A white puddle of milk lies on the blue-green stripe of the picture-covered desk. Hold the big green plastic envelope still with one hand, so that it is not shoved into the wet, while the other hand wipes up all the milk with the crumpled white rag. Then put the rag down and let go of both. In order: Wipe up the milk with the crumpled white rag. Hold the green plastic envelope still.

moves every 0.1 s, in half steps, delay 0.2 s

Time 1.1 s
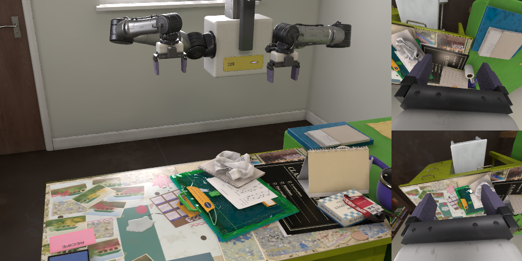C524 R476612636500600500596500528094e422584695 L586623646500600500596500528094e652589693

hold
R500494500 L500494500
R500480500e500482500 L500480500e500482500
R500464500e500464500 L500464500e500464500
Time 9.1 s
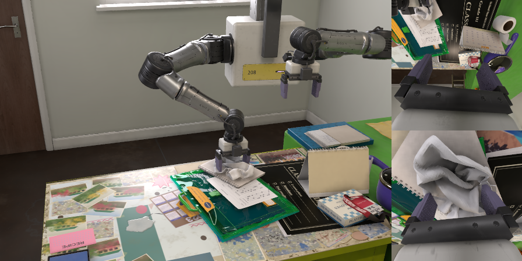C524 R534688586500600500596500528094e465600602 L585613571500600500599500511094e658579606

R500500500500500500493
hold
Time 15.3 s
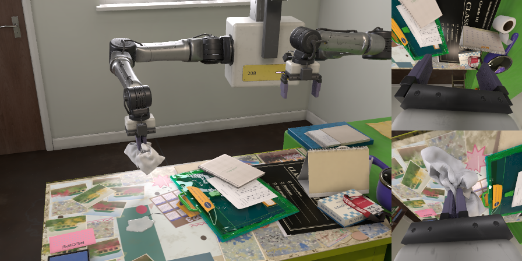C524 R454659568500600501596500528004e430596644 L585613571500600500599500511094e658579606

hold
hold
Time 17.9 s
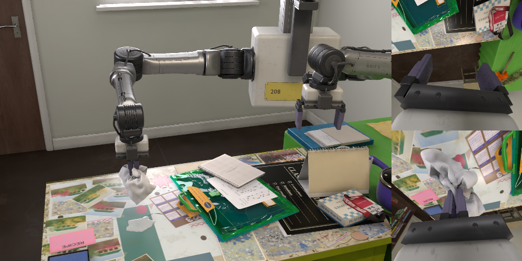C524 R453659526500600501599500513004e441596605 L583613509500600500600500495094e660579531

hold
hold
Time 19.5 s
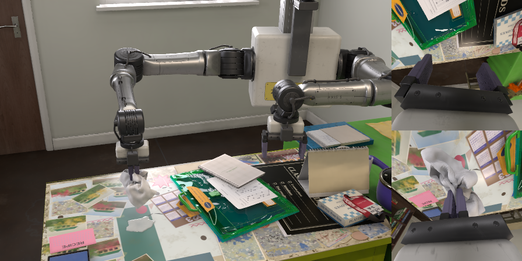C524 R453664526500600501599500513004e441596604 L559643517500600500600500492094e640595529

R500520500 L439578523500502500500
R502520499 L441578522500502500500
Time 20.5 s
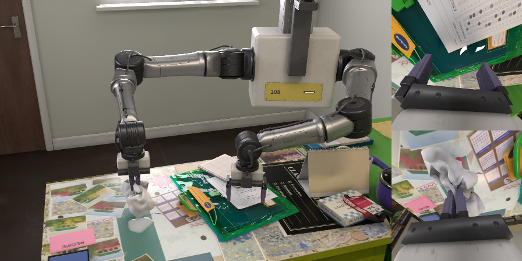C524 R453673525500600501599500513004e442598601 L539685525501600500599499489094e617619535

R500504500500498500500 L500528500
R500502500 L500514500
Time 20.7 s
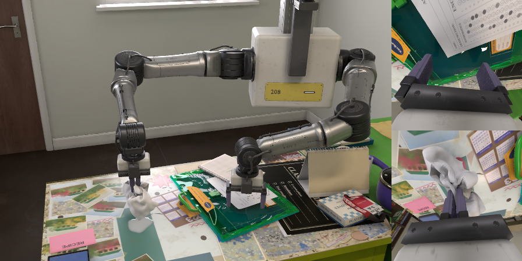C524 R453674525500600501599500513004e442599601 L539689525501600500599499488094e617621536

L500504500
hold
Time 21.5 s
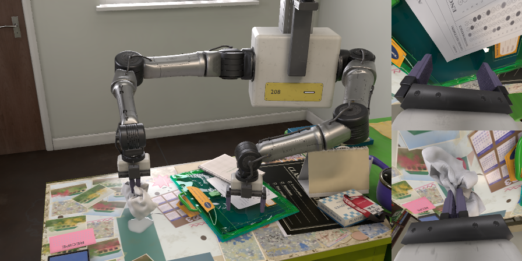C524 R453674525500600501599500514004e442599601 L539691525500600500599500488094e617622536

hold
hold
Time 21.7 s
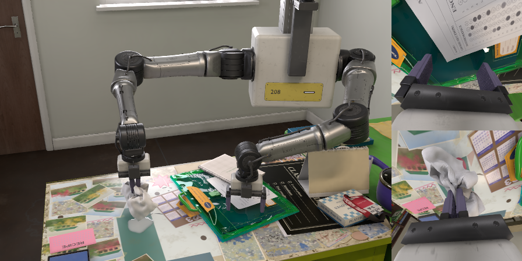C524 R453674525500600501599500514004e442599601 L539691525500600500599500488094e617622536

L500508500
L500514500
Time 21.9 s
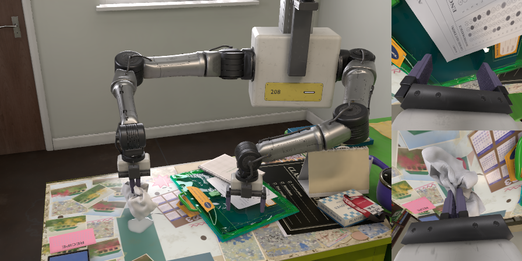C524 R453674525500600501599500513004e442599601 L539691525500600500599500488094e617622536

L500516500
L500512500
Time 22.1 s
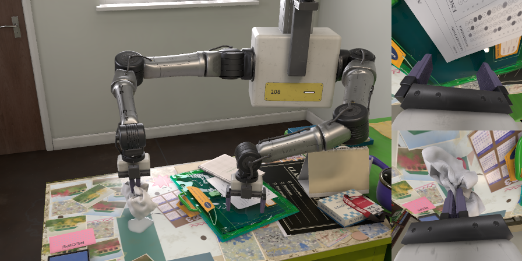C524 R453674525500600501599500513004e442599601 L539692525500600500599500488094e617623537

L500512500
hold
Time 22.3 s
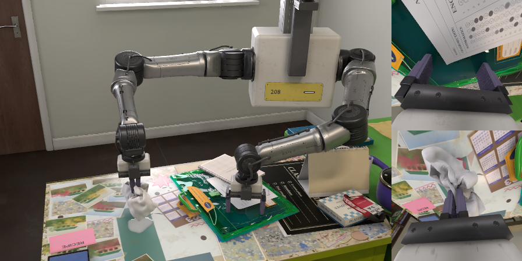C524 R453674525500600501599500513004e442599601 L539693525501600500599499488094e616624537

hold
hold
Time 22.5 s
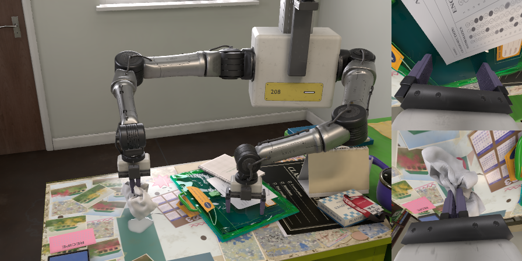C524 R453674525500600501599500514004e442599601 L539693525501600500599499488094e616624537

hold
L500510500
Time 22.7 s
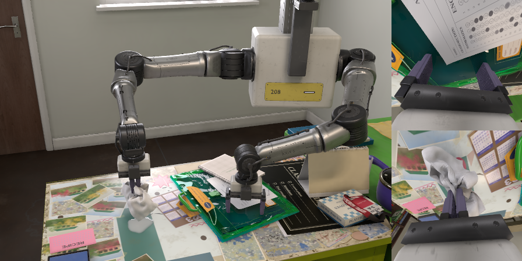C524 R453674525500600501599500514004e442599601 L539693525501600500599499488094e616624537

hold
R500508503
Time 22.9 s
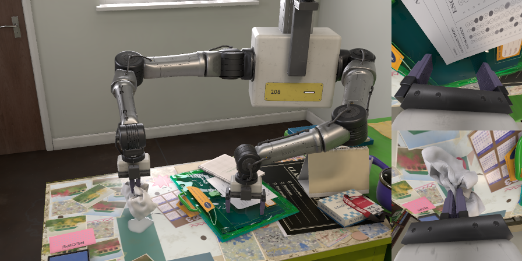C524 R453674525500600501599500514004e442599601 L539693525501600500599499488094e616624537

R500524503498502501500
R498542501
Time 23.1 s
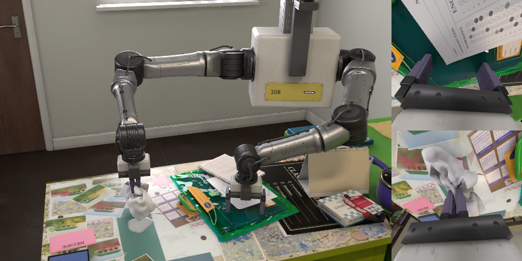C524 R453674525500600501599500514004e442599601 L539693525501600500599499488094e616624537

R500562500
R500566500
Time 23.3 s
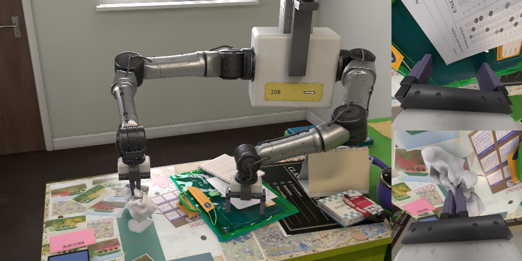C524 R453679525500600500599500513004e442600600 L539693525501600500599499488094e616624537

R501558502
R501544502
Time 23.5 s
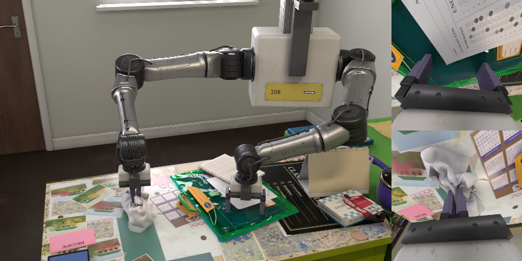C524 R453686525500600500599500513004e443602597 L539693524501600500599499488094e616624537

R500536500
R498526501
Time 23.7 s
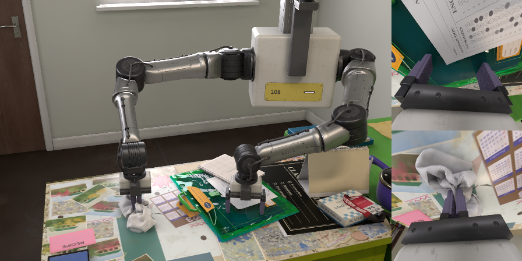C524 R453691525500600500599500513004e444604595 L539693524501600500599499488094e616624537

R500514503
hold
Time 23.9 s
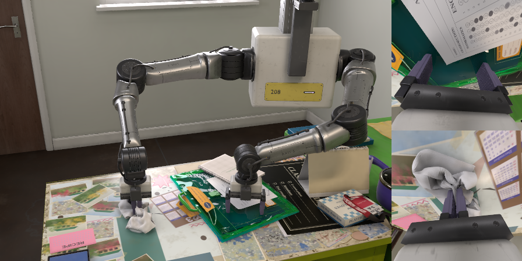C524 R453694525500600500599500513004e444605594 L539693524501600500599499488094e616624537

hold
hold
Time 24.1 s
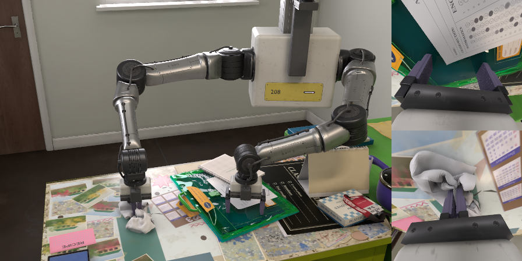C524 R453695525500600500599500513004e444605594 L539693524501600500599499488094e616624537

R493502498
R478502489499498498500
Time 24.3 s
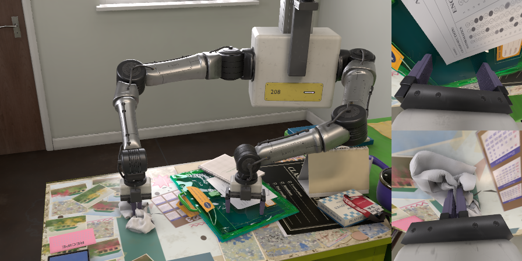C524 R453695525500600500599500513004e444605594 L539693524501600500599499488094e616624537

R464502475
R458504457
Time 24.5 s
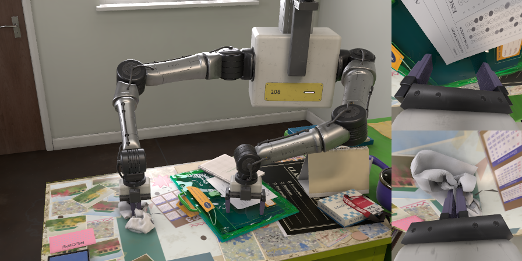C524 R451695524500600499599500513004e445605594 L539693524501600500599499488094e616624537

R465504441
R482504433
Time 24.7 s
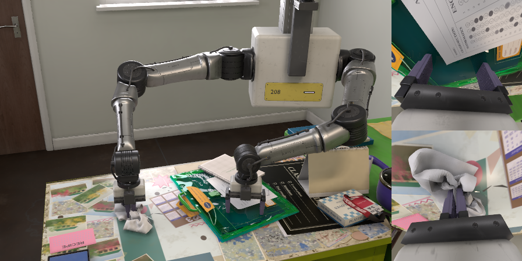C524 R447695520501600499599499514004e446606590 L539693524501600500599499488094e616624537

R502504429
R524506434
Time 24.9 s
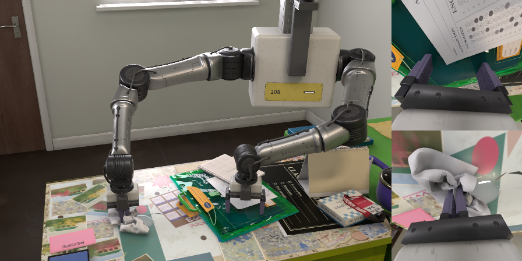C524 R444695512501600499599499514004e450608584 L539693524501600500599499488094e616624537

R545504444
R560504457
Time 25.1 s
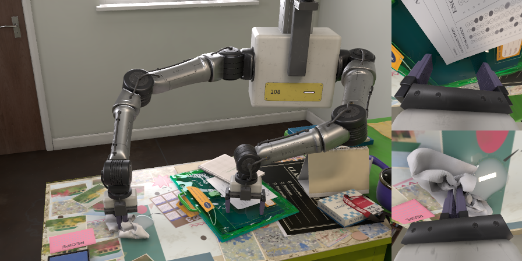C524 R446695505501600499599500514004e454610577 L539693524501600500599499488094e616624537

R571506477
R576506498502500499500
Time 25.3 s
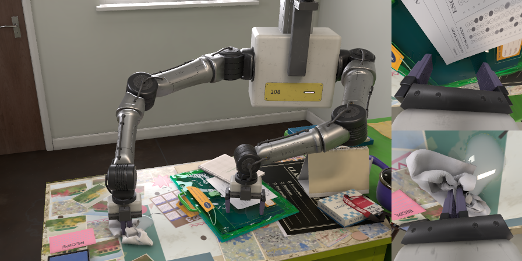C524 R450695501500600499599500514004e455611575 L539693524501600500599499488094e616624537

R573504521
R565506543
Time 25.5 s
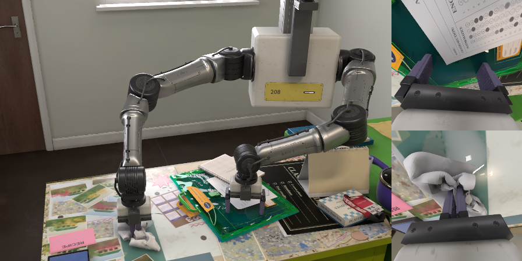C524 R459695499500600499599500514004e457610572 L539693524501600500599499488094e616624537

R550506560
R532506572
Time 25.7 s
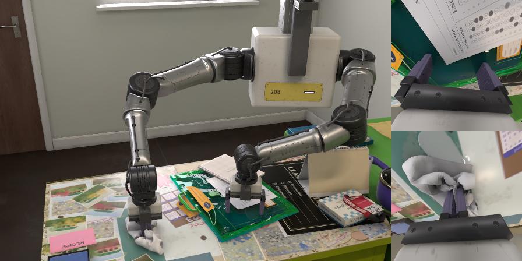C524 R466695503500600500599500514004e456609574 L539693524501600500599499488094e616624537

R511506578
R488506578
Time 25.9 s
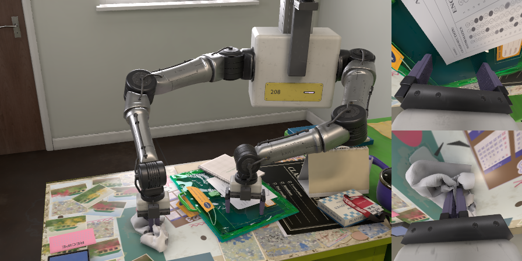C524 R470695509500600499599500514004e452608578 L539693524501600500599499488094e616624537

R468506572
R449506558
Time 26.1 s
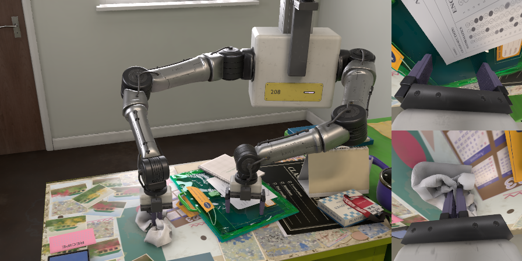C524 R469695517500600499599500514004e449607585 L539693524501600500599499488094e616624537

R437508540
R428508519
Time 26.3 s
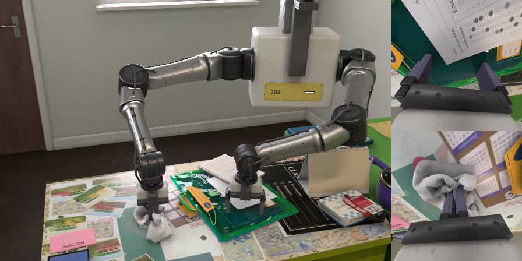C524 R464695523501600499599499514004e446607591 L539693524501600500599499488094e616624537

R428506496501500502504
R433506474
